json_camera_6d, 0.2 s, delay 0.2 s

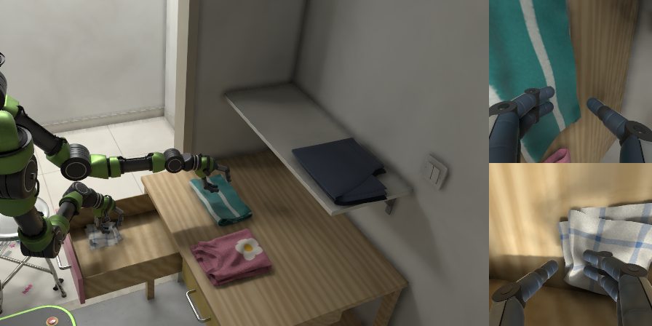R -524 251 2074, 13 73 67, -88 40 -26, 34, tips 0 -26 146, 12 25 147, -12 25 147. L -90 81 2060, 52 57 63, 82 -55 -18, 44, tips 0 31 145, 12 -30 147, -12 -30 147. Base. Camera 2104, 10 -81 -58
{"right": {"position": [-0.524, 0.251, 2.074], "rotation": [0.459, 0.555, -0.694, -0.879, 0.400, -0.261], "gripper": 0.034, "thumb": [0.000, -0.026, 0.146], "index": [0.012, 0.025, 0.147], "middle": [-0.012, 0.025, 0.147]}, "left": {"position": [-0.090, 0.081, 2.060], "rotation": [-0.243, -0.611, 0.753, 0.817, -0.547, -0.181], "gripper": 0.044, "thumb": [0.000, 0.031, 0.145], "index": [0.012, -0.030, 0.147], "middle": [-0.012, -0.030, 0.147]}, "base": [0.000, 0.000, 0.000]}

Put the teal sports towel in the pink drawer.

{"right": {"position": [-0.522, 0.239, 2.062], "rotation": [0.467, 0.552, -0.691, -0.839, 0.524, -0.149], "gripper": 0.035, "thumb": [0.000, -0.027, 0.146], "index": [0.012, 0.025, 0.147], "middle": [-0.012, 0.025, 0.147]}, "left": {"position": [-0.090, 0.081, 2.060], "rotation": [-0.243, -0.611, 0.753, 0.817, -0.547, -0.181], "gripper": 0.044, "thumb": [0.000, 0.031, 0.145], "index": [0.012, -0.029, 0.147], "middle": [-0.012, -0.030, 0.147]}, "base": [0.000, 0.000, 0.000]}
